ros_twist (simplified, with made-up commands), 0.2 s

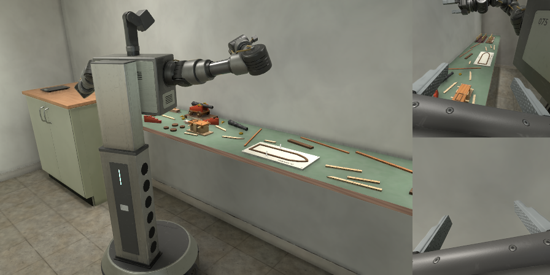R 449 -515 467, 97 -22 -8, -24 -90 -37, 110. L 333 85 360, -15 -98 -14, -96 18 -21, 110. Base. Camera -1346 -955 651, 87 37 -34, 38 -93 -4

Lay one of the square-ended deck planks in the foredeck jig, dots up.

right_twist: {linear: {x: 0.000, y: 0.000, z: 0.000}, angular: {x: 0.00, y: 0.00, z: 0.00}}
right_gripper: {position: 0.110}
left_twist: {linear: {x: 0.000, y: -0.035, z: -0.039}, angular: {x: 0.11, y: -0.14, z: 0.00}}
left_gripper: {position: 0.070}
cmd_vel: {linear: {x: 0.000, y: 0.000}, angular: {z: 0.00}}
